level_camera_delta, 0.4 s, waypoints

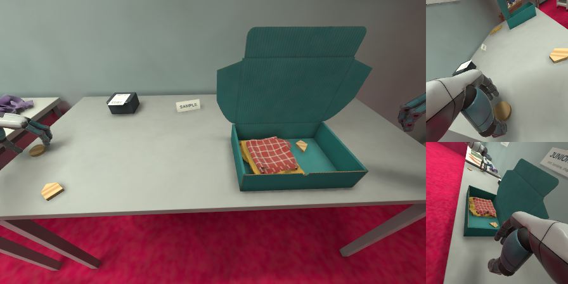R 598 284 372, 0 100 0, -86 0 51, 50, tips 21 23 153, 30 93 155, 6 93 154. L -718 451 482, 2 100 2, -85 3 -53, 67, tips 21 -14 153, 30 -102 155, 6 -102 154. Base. Head -5 42. Camera 490, 0 67 74, 100 0 0

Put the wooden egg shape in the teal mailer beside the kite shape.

R500500500500500500499t500500500i500500500 L500521500500500500501t500500500i500500500m500500500 B500500500 E499499
